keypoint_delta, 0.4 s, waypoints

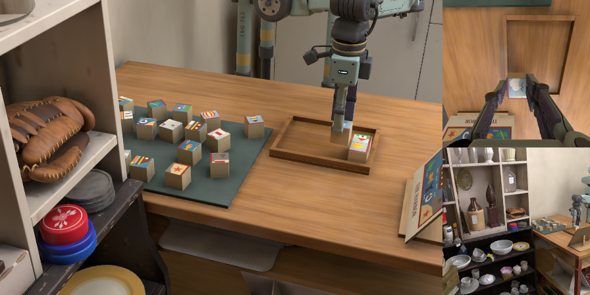R 240 554 1027, 0 100 0, 35 0 94, 37. Base. Camera 657, 0 52 86, 100 1 0

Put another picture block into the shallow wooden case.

R501529499501501506497501497 B500500500
